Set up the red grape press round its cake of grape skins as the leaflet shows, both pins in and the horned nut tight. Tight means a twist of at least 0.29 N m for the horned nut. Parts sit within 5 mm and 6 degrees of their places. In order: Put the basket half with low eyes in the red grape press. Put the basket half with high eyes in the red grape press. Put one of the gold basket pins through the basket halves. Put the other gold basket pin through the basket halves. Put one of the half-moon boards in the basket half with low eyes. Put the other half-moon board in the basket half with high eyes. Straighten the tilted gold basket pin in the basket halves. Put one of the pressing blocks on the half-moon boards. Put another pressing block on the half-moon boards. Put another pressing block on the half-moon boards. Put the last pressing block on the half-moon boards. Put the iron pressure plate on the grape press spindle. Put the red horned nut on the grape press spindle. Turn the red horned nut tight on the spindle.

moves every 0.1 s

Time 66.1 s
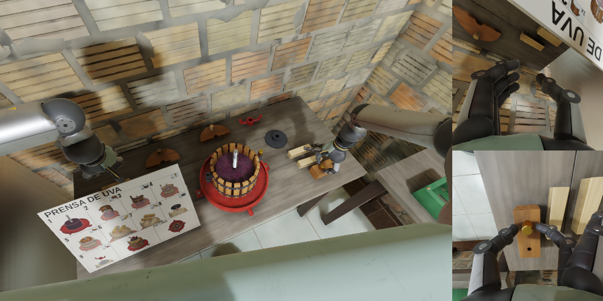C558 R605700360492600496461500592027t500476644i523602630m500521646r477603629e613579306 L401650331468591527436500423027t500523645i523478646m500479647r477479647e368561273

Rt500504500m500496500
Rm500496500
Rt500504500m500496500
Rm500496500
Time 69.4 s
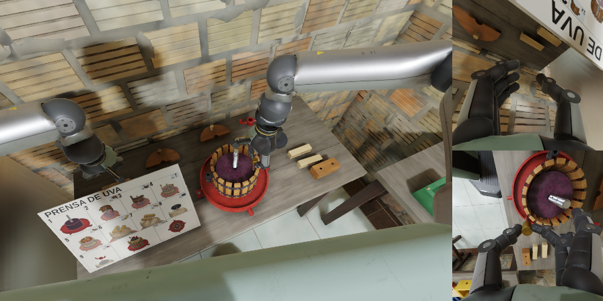C558 R520643336492600497461500592012t500483644i523578645m500513646r477578645e597551323 L401650331468591527436500423027t500523645i523478646m500479647r477479647e369561273

R455477506e455477518
R454478507e455479515
R454482508e455487512
R453489508e452495509
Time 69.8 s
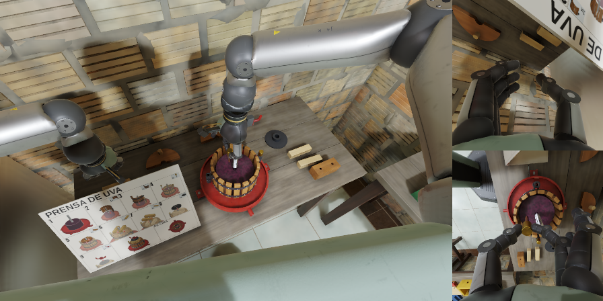C558 R500636339492600496460500592012t500483644i523578645m500513646r477578645e577543330 L401651331468591527436500423027t500523645i523478646m500479647r477479647e369561273

R457506507e454506507
R465524505e461517505
R478538503e473524504
R492546501
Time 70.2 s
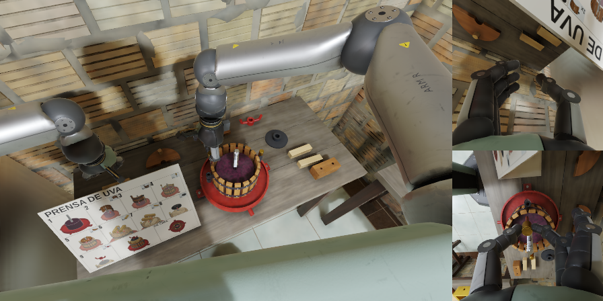C558 R486647341492600496460501592012t500483644i523578645m500513646r477578645e561548332 L402650331468591527436500423027t500523645i523478646m500479647r477479647e369561273

R500542500
R502533498
R502518498
hold
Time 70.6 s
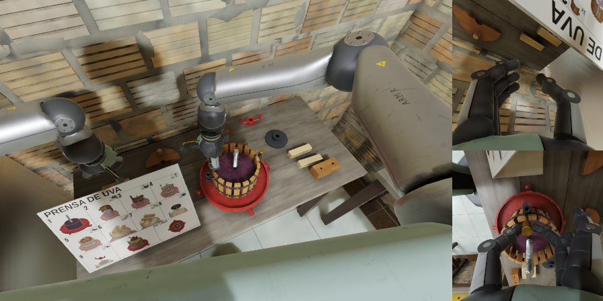C558 R486659342492600496460500592012t500483644i523578645m500513646r477578645e558557332 L402650331468591527436500423027t500523645i523478646m500479647r477479647e369561273

hold
hold
hold
hold
R503499499
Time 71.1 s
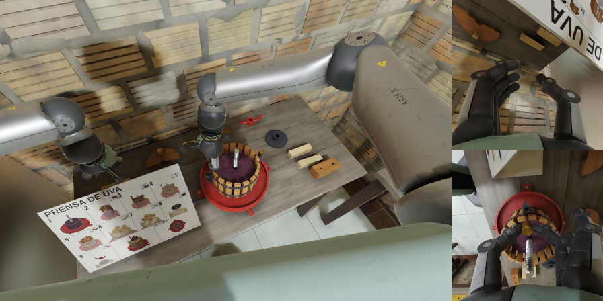C558 R486659342492600496460500592012t500483644i523578645m500513646r477578645e558557332 L402650331468591527436500423027t500523645i523478646m500479647r477479647e369561273

R503499499
hold
hold
R497501497503500495500
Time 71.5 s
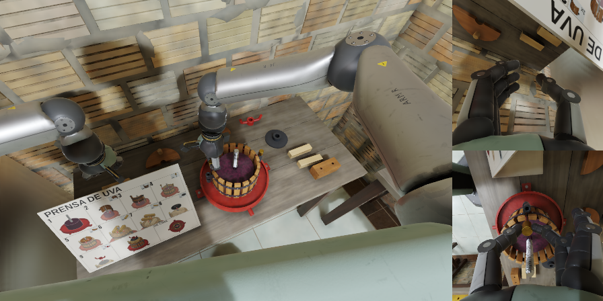C558 R486659342492600496460500592012t500483644i523578645m500513646r477578645e559557332 L402650331468591527436500423027t500523645i523478646m500479647r477479647e369561273

R492504495506500491500
R489505493507500490500
R491504494506500491500
R495502496504500495500
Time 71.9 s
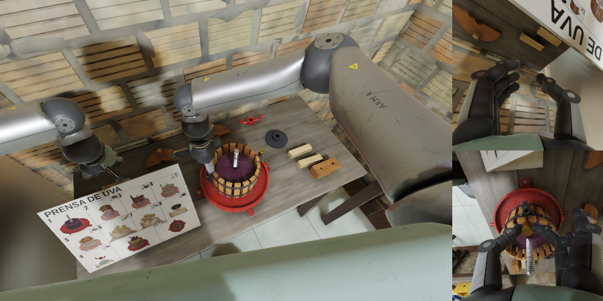C558 R483661340506600505460498592012t500483644i523578645m500513646r477578645e545558331 L402650331468591527436500423027t500523645i523478646m500479647r477479647e369561273

R500500498502500498500
hold
R503499499
hold
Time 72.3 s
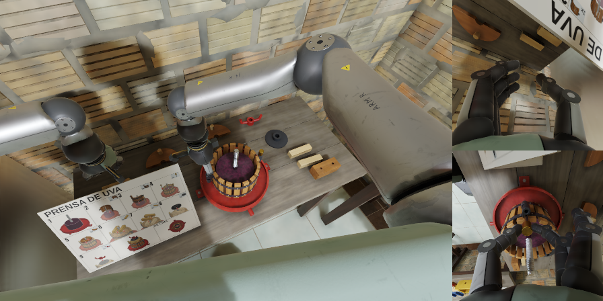C558 R482661339507600507460497592012t500483644i523578645m500513646r477578645e542558330 L402650331468591527436500423027t500523645i523478646m500479647r477479647e369561274

hold
R499499498
hold
hold
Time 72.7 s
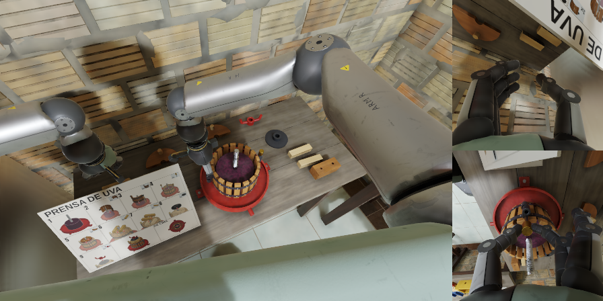C558 R482661339507600507460497592012t500483644i523578645m500513646r477578645e542558330 L402650331468591527436500423027t500523645i523478646m500479647r477479647e369561273

hold
R502500499
R501502499
R501504499
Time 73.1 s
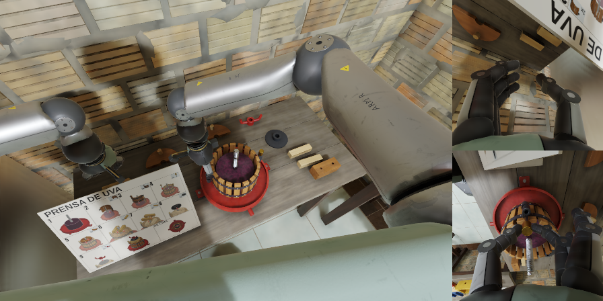C558 R482662339507600507460497592012t500483644i523578645m500513646r477578645e542558330 L402650331468591527436500423027t500523645i523478646m500479647r477479647e369561273

R501504499
R501504499
R501504499
R502506499
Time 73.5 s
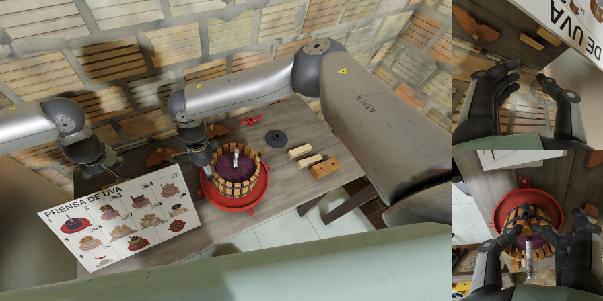C558 R482664339507600507460497592012t500483644i523578645m500513646r477578645e542559330 L402650331468591527436500423027t500523645i523478646m500479647r477479647e369561274

R502498499
hold
hold
hold
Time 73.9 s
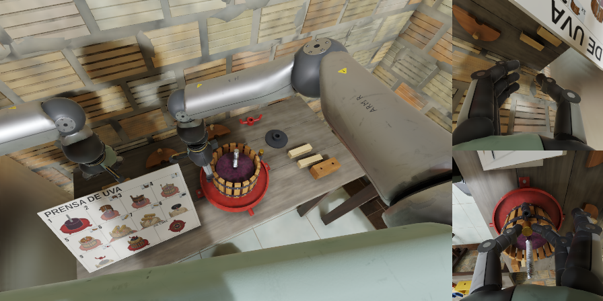C558 R482663339507600506460497592012t500483644i523578645m500513646r477578645e542559330 L402650331468591527436500423027t500523645i523478646m500479647r477479647e369561273

hold
hold
R502495499
R502491499
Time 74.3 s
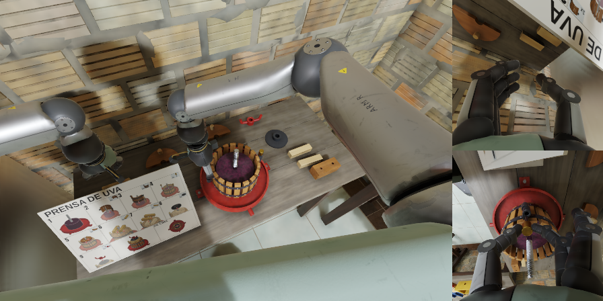C558 R482663339507600507460497592012t500483644i523578645m500513646r477578645e542559330 L402650331468591527436500423027t500523645i523478646m500479647r477479647e369561273

R505490501
R507493501
R506496500
hold
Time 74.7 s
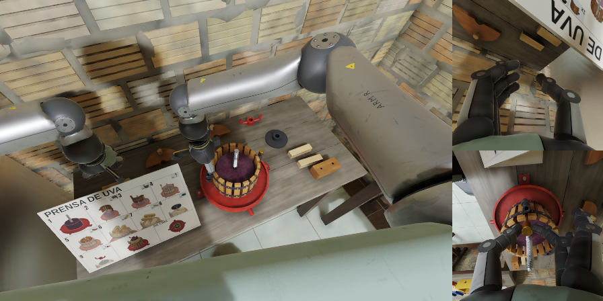C558 R484660340507600507460497592012t500483644i523578645m500513646r477578645e544557331 L402650331468591527436500423027t500523645i523478646m500479647r477479647e369561273

hold
hold
hold
hold
R502499500
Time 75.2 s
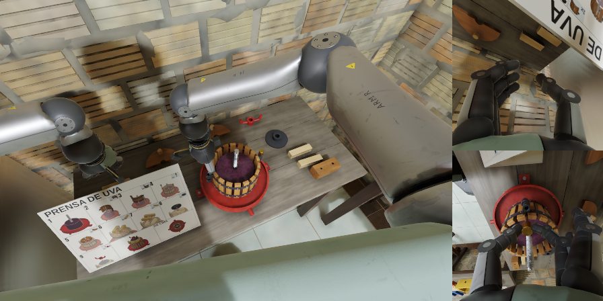C558 R484660340507600507460497592012t500483644i523578645m500513646r477578645e545557331 L402650331468591527436500423027t500523645i523478646m500479647r477479647e369561273

hold
hold
hold
R497502498499500498500
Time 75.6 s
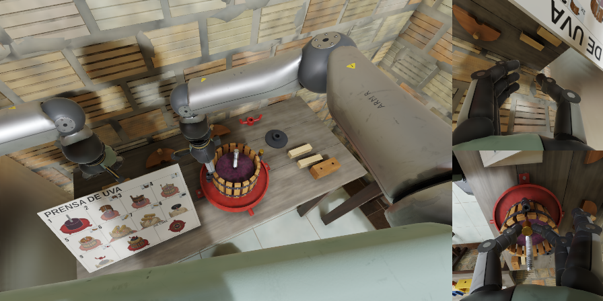C558 R484660340508599506460497592012t500483644i523578645m500513646r477578645e545557331 L402650331468591527436500423027t500523645i523478646m500479647r477479647e369561273

R494505497498500496500
R495504496498500497500
hold
R502499499
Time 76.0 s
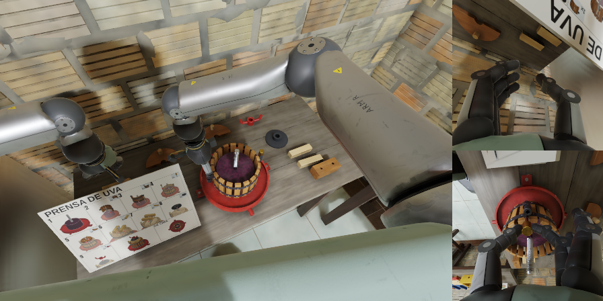C558 R482662339512599504460501592012t500483644i523578645m500513646r477578645e540559330 L402650331468591527436500423027t500523645i523478646m500479647r477479647e369561273

hold
hold
hold
R500500499
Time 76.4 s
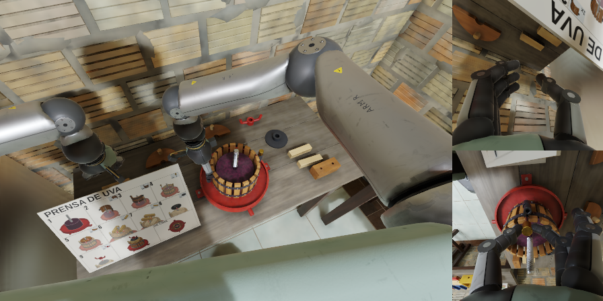C558 R482662339511599504460501592012t500483644i523578645m500513646r477578645e539558330 L402650331468591527436500423027t500523645i523478646m500479647r477479647e369561273

R501502499
R502504499
R502505499
R501505499
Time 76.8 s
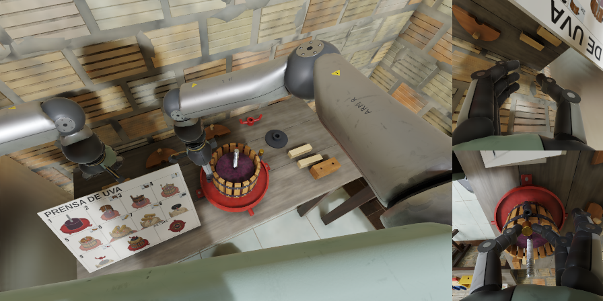C558 R482664339511599504460501592012t500483644i523578645m500513646r477578645e539560330 L402650331468591527436500423027t500523645i523478646m500479647r477479647e369561273

R501504499
R501504499
R501505498
R501506498
